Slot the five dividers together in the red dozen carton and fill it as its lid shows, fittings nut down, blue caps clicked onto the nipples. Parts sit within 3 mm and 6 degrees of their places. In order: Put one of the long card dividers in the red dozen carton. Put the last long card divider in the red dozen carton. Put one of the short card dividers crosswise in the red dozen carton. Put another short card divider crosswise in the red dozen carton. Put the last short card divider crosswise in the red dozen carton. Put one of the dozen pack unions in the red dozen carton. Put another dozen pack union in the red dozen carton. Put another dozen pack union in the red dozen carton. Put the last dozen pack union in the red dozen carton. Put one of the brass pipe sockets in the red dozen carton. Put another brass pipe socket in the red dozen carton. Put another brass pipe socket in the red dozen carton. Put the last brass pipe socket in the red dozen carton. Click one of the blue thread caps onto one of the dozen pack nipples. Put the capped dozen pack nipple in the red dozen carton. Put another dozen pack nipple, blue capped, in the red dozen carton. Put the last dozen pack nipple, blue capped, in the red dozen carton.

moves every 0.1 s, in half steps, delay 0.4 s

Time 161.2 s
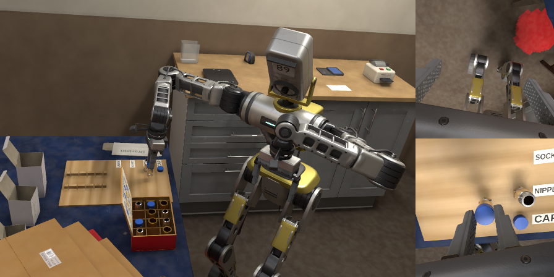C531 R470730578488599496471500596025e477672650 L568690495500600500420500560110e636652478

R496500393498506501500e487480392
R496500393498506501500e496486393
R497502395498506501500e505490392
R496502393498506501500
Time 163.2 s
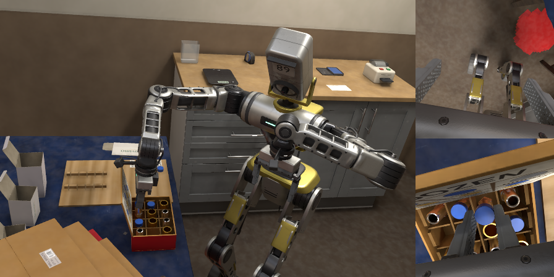C531 R467732516488599498485500599025e474669589 L568690495500600500420500560110e636652478

hold
hold
R500502500500500500510
R500502500500500500504
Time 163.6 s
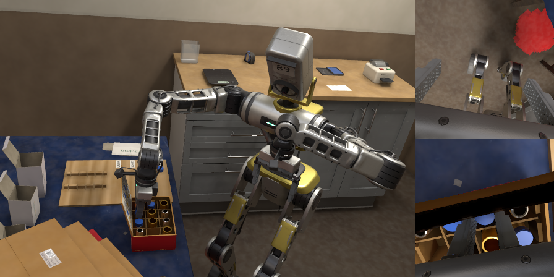C531 R467740516488599498485500599025e474672588 L568690495500600500420500560110e636652478

hold
hold
R501486502
R499460504
R503452527502500499500
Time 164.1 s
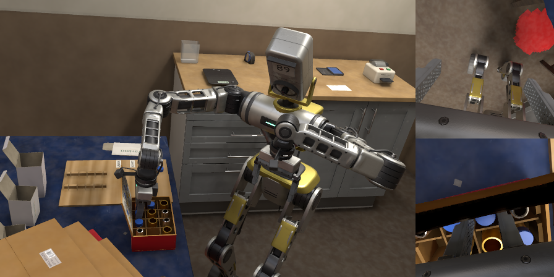C531 R467740516488599498485500599029e474673588 L568690495500600500420500560110e636652478

R509468562501500497500
R512488593501500496509
R513498608500500494500e479492603
R516502613502498493500
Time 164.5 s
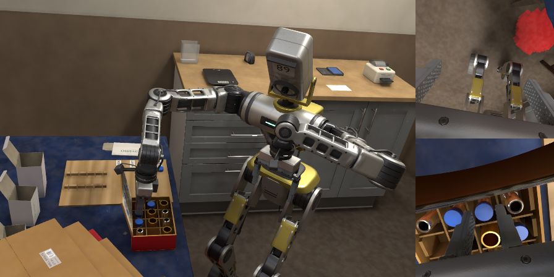C531 R467734518488599498485500599029e473670591 L568690495500600500420500560110e636652478

R516504613
R514504614502500495500
R514504614502500493500
R514504614502500495500
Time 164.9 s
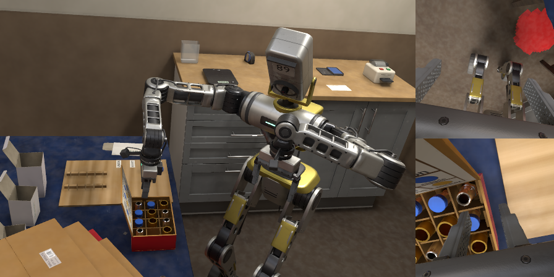C531 R471732540491600498484500599038e469668613 L568690495500600500420500560110e636652478

R514504614502500495500
R514504614502500495500
R516504613502500495500
R515504603502500495500
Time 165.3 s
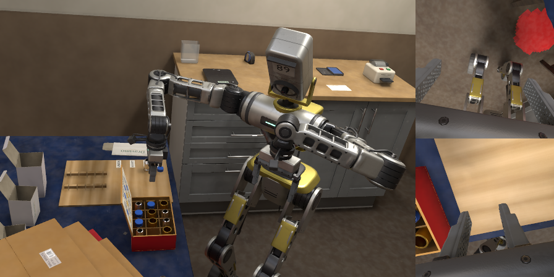C531 R474733562495600499484500599038e470670631 L568690495500600500420500560110e636652478

R511502585502500495500
R507502557
R504502524
R500500506
